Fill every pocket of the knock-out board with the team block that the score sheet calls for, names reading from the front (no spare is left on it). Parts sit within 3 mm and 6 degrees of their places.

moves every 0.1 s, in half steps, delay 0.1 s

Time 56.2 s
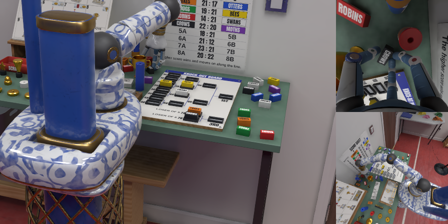C525 R493685755489599502592509539022t500463649i509505647m491505647e505603675

Rt500504501
Rt500506501
Rt500507500
Rt500507500
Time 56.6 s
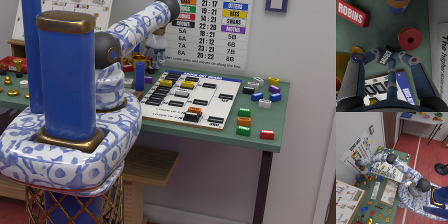C525 R493685755489599502592509539018t500469650i509505647m491505647e505603675

Rt500509499
Ri500499500
Rt500507498i500497499m500498499
Ri500495499m500496499
R500498500t500506498i500493498m500495498
R500486500m500493498
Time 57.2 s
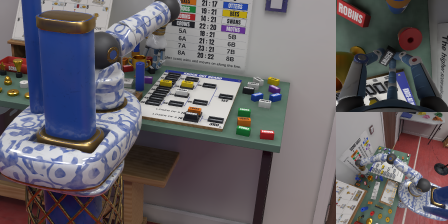C525 R493685755489599502592509539017t500473650i509507647m492507647e505603675

R502470499i499493498m500493499
R503446497
R509428490500496500500
R526418468500488500500
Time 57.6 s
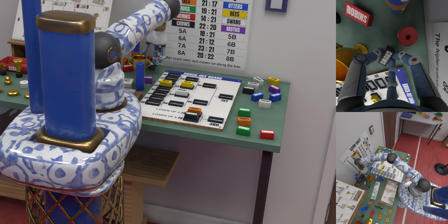C525 R493679755489599502592509539016t500471650i508505646m491504647e505600674

R544422445498480501500
R559442419498472501500
R567468401498466501500
R566486388498464501500
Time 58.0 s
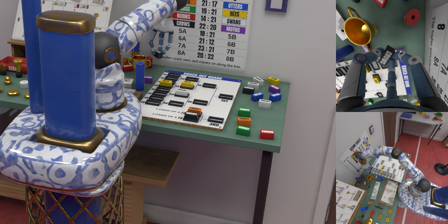C525 R501664744489599501585509552016t500471650i508504646m491504647e512588663

R557496383498464501500
R545500379498464501500
R535500377498462501500
R526500374496462502500
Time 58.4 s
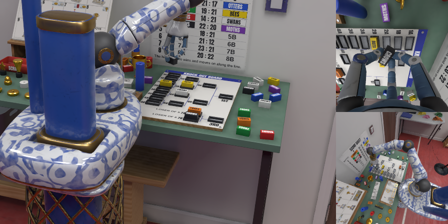C525 R515662716490600499566508575016t500471650i508504646m491504647e525579635

R518506371496462500500
R508526369497462499500
R499546368498464501500
R493562379496468502500
